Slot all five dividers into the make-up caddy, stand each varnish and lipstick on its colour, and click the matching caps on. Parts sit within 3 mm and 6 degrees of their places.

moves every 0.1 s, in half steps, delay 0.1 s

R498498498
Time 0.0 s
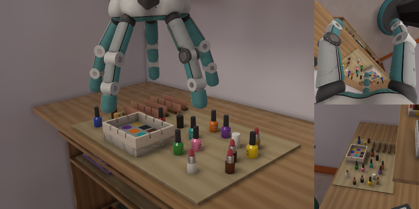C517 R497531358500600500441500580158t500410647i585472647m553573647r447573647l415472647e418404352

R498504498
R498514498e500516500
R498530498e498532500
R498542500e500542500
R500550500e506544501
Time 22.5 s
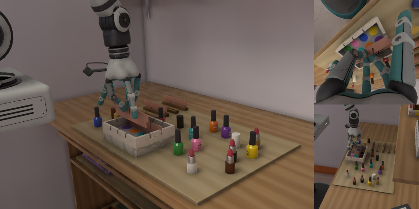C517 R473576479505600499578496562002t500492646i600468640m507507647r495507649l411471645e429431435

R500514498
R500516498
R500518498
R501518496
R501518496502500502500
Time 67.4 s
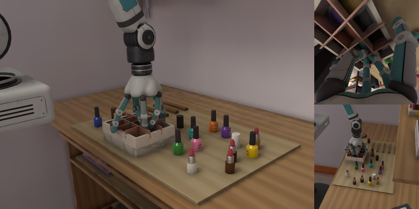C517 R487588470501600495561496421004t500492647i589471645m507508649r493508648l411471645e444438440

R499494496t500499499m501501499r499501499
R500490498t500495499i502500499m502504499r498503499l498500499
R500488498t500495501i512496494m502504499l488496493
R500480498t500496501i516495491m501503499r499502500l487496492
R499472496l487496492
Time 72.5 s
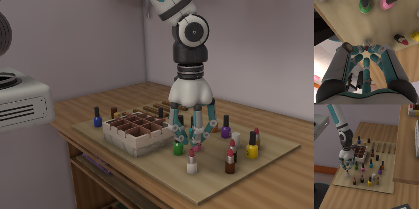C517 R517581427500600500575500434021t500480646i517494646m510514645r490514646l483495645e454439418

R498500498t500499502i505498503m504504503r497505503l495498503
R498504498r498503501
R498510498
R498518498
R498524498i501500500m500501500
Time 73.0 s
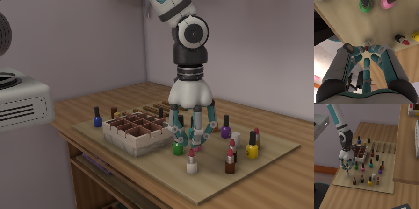C517 R516583427500600500575500434024t500480647i518494647m512516646r489516646l481494646e455439418

R500526500
R500526500
R498522498
R498516498
hold
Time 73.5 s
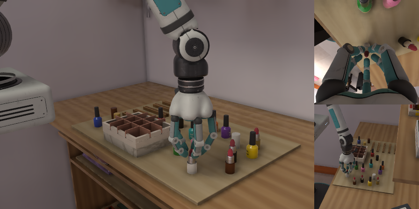C517 R517589427500600500575500434025t500480647i519494647m512516647r488517646l481494647e460443419

R498500498
hold
hold
Rt500504500i497501500m498498500r501498500l503501500
Rt500506500i495502500m497496500r502496500l505502500
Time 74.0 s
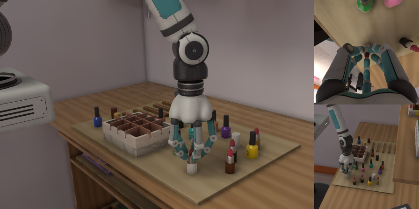C517 R517591427500600500575500434025t500480647i519494647m512517647r488517646l481494647e461443419

Ri495502500
Rt500505500i494502500m497496500r503496500l505502500
Rm497496500r503496500l504501500
Rt500503498i496501498m498497498r502497498l504501498
R496488503t500505497i493502496m496494496r504495497l506502496
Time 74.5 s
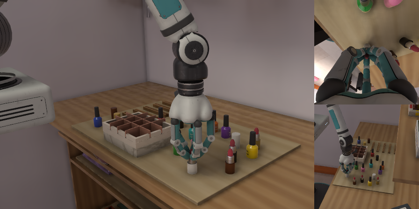C517 R517591427500600500575500434013t500487647i513496647m509512647r491512647l487496647e461443419

R495464509500496500500t500504497i495502496m497496497r502497497l504501497
R489444526500492500500l504501497
R479434551500488500500i495501497m497496497r503497497
R470436573500484500500r503496498l505501498
R465444584500482500500m497495497r503496498
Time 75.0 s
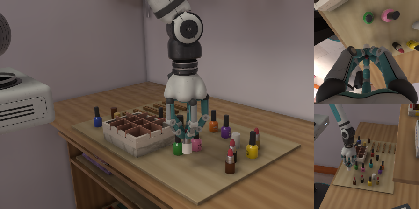C517 R513578435500600500580500439010t500488646i512496646m508511646r492511645l488496645e452438421

R464452588500484500500t500505498i494502497r503495497l506502497
R462460592500484500500m496494496r504495496l507502496
R461472594502482502500i493503496
R461484594502482502500t500505497
R467500583502486500500
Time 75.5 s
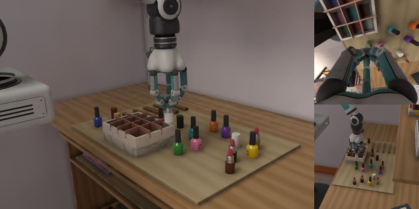C517 R504568458500600499588499452009t500489646i512496646m508511646r492511645l489496646e440433427

R478522558502490500500
R488528530502492502500
R495516509t500504498i494502497m496495497r503496498l505502497
R498502498t500503499i496501498m497496498r502497499l504501498
hold
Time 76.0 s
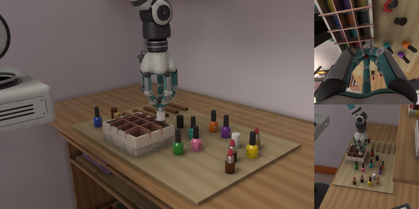C517 R498572472500600500592500460010t500489646i512496646m508511646r492511645l488496645e441435434

Rr502496498
Rm497495497
hold
R501500496
hold
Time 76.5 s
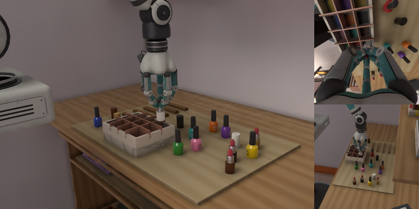C517 R498572472500600500592500460010t500488646i512496646m508511646r492511646l488496646e441435434

hold
hold
R500510498
R500524498
R500536498
R497540496
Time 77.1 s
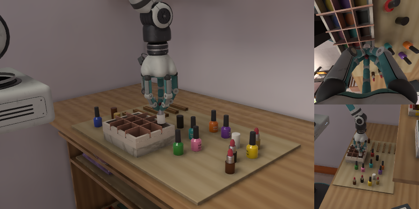C517 R499575472500600500592500460010t500488646i512496646m508511646r492511646l488496646e443436435

R497536496
R498526498
R500512498
hold
hold
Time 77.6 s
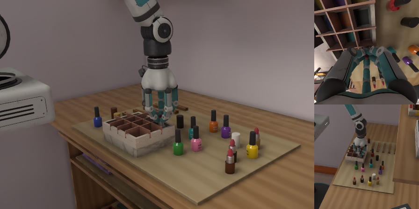C517 R498584472500600500592500460010t500488646i512496646m508511646r492511646l488496646e448439438

hold
R500500498t500502499i498501499m499498499r502498499l502501499
Rt500501500i499500500m500499500r500499500l501500500
R500500498t500499500i501500500m500501500r500501500l499500500
Rm501501500r499501500
R500502498t500498500i501499500l499499500
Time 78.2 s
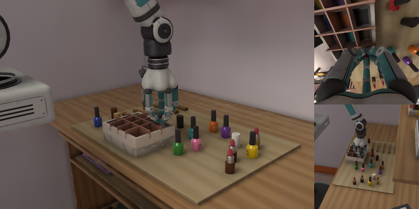C517 R499584472500600500592500460011t500488647i512496646m508512646r491511646l487496646e448439438

Rt500498500i502499500m501501500r499501500l498499500
R498498498t500494500i506498500m503504500r497505500l494498500
R499492496t500493500i506498500m504506500r495507500l492498500
R501474496t500495500m503504500r496505500l495498500
R509458491r499502501l498499501
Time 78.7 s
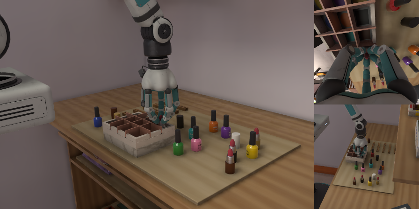C517 R499583472500600500592500460021t500482646i517494646m511515646r489515646l483494646e448439438

R531452473m500500501r501499501
R554456456
R569470444
R576488439
R578500439
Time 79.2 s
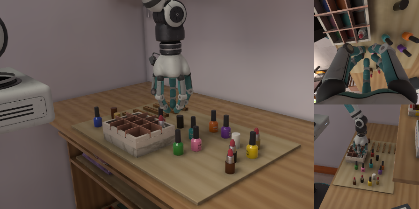C517 R509573464500600501592501460025t500480647i519494646m512517647r488517647l480493647e447437432

R576508439
R574514439
R575518441
R573522441
R569526446
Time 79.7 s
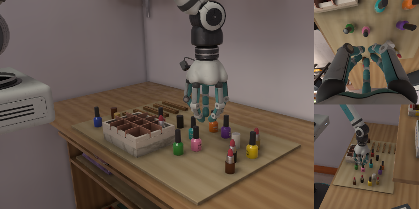C517 R529575449499600501592501460025t500480647i519494646m512517647r488516647l481493647e460444427

R553528458
R534526471
R516514486
R501504496
hold
